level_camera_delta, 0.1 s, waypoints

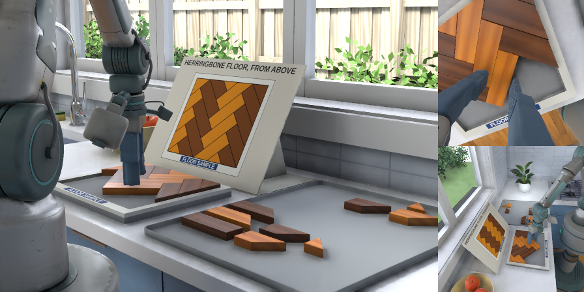R -179 329 1291, 0 100 5, -6 5 -100, 44. Base. Camera 379, 0 20 98, 100 1 0

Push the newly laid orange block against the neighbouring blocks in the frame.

R511491494499499500500 B501499500
